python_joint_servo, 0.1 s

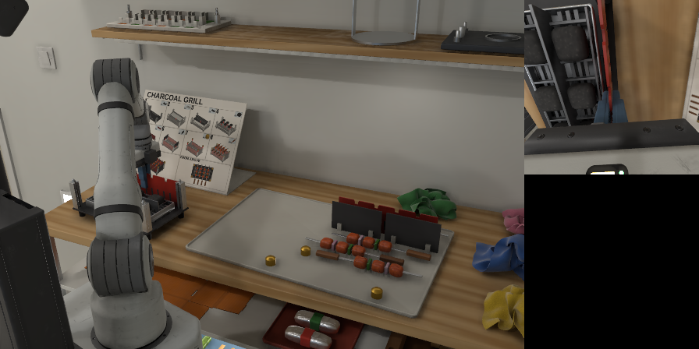R joints -46 38 86 0 56 -50, 481 434 940, 0 0 -100, 99 10 0, 3. Torso joints 480. Base. Camera -457 -775 1638, 71 57 -42, 61 -79 -3
arm.servo_j([-0.800, 0.670, 1.499, 0.001, 0.975, -0.872])
arm.gripper.move(0.003)
torso.move(0.480)
base.move(0.000, 0.000, 0.000)

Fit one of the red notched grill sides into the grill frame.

arm.gripper.move(0.018)
